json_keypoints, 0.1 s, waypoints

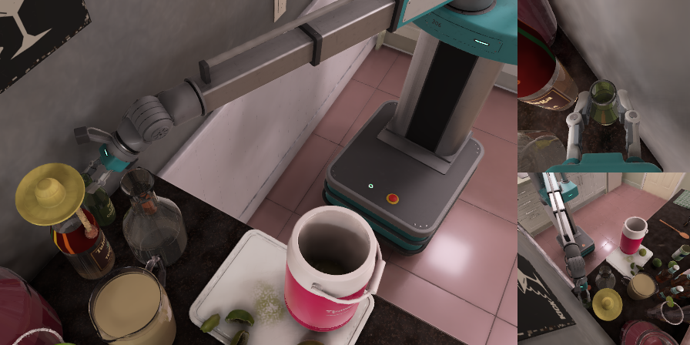R 1093 -352 146, 72 -36 -60, -44 -90 1, 27. Camera 1318 287 980, -45 -37 -82, -62 79 -1
{"arm": {"points": [1006.5, -309.6, 217.7, 1103.2, -331.2, 146.0, 1082.7, -373.4, 146.5]}}

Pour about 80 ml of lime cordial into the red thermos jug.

{"arm": {"points": [1006.9, -308.6, 217.6, 1097.2, -342.4, 145.5, 1088.5, -360.4, 145.8]}}
